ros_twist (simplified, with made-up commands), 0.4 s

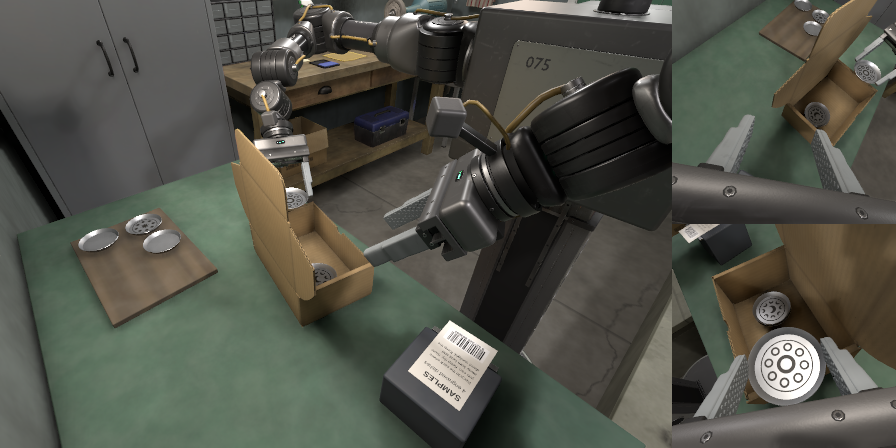R 395 -378 976, 36 65 -67, 87 -49 1, 74. L 503 -54 1119, 25 -67 -70, -94 -35 0, 60. Base. Camera 759 115 1371, -56 -55 -61, -70 71 0

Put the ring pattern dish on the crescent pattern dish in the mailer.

right_twist: {linear: {x: 0.081, y: 0.229, z: -0.017}, angular: {x: -0.01, y: 0.00, z: 0.42}}
right_gripper: {position: 0.071}
left_twist: {linear: {x: 0.000, y: 0.000, z: 0.000}, angular: {x: 0.00, y: 0.00, z: 0.00}}
left_gripper: {position: 0.060}
cmd_vel: {linear: {x: 0.000, y: 0.000}, angular: {z: 0.000}}
